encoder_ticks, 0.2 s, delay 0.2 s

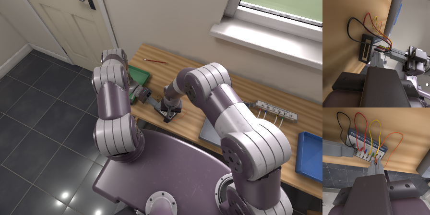R joints -50 42 37 77 0 23 31, 323 127 67, 1 1 -100, 34 -94 0, 5. L joints 35 79 26 63 -137 -81 101, 344 207 43, -16 -94 -31, -1 -31 95, 0. Torso joints 790. Camera -4 27 844, 39 18 -90, 42 -91 0
1477,2531,2471,2925,2043,2306,2398,5,2452,2946,2343,2764,490,1129,3195,0,790

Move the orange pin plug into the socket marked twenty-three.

1457,2545,2461,2912,2052,2318,2939,0,2449,2946,2345,2765,487,1151,3204,0,789
